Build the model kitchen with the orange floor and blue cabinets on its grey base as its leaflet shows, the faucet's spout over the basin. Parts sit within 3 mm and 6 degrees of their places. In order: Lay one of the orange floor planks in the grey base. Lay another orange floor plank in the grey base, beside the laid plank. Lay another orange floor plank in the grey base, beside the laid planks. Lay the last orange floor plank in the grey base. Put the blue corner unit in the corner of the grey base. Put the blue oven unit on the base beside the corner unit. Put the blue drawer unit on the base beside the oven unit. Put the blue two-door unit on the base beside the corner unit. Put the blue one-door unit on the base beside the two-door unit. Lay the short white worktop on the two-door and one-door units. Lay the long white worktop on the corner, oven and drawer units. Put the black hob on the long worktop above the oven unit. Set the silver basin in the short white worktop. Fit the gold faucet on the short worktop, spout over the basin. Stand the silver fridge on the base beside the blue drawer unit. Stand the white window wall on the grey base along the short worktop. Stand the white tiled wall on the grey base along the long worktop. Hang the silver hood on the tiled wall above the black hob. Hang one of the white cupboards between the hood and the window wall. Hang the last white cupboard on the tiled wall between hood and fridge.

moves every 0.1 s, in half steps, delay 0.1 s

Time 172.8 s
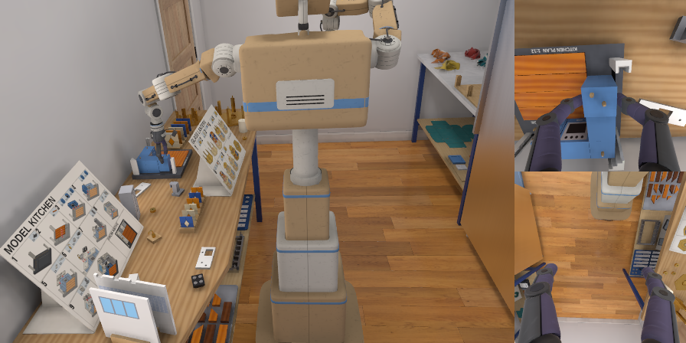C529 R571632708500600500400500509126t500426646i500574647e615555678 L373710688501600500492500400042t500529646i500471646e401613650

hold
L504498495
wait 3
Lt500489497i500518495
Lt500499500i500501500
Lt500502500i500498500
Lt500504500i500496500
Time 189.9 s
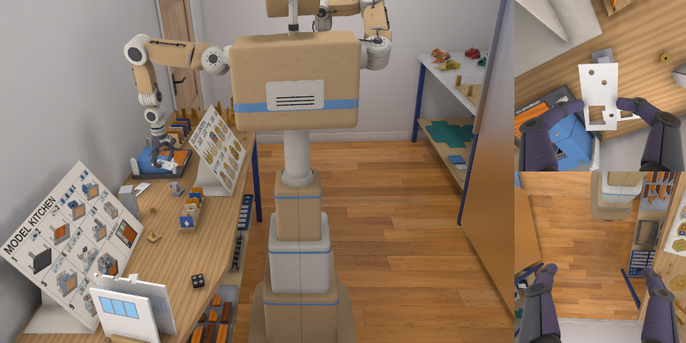C529 R563632709500600500400500509126t500426646i500574647e606555679 L383699652500600499451499413043t500530631i500471631e385573642

B531506500
B528506500
B524506500
B520505500
B516503500
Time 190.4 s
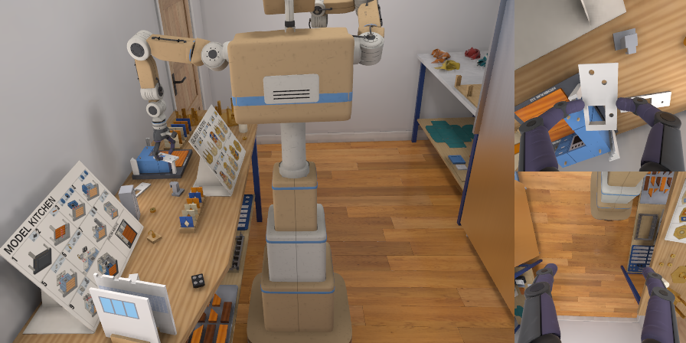C529 R561632725500600500400500509126t500426646i500574647e604555695 L381699668500600499451499413043t500530631i500471631e383573658

B511502500
B506501500
hold
hold
hold
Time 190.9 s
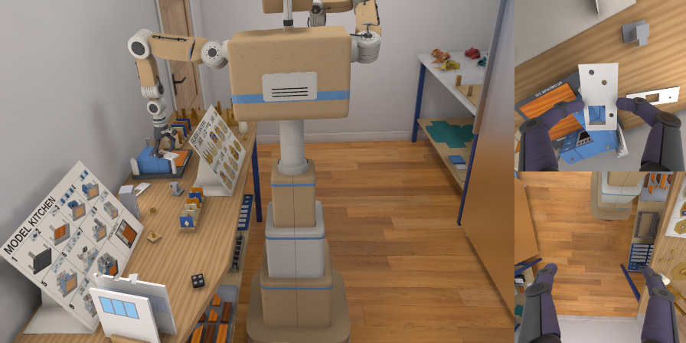C529 R561632730500600500400500509126t500426646i500574647e604555700 L381699674500600499451499413043t500530631i500471631e382573663

hold
hold
hold
hold
hold
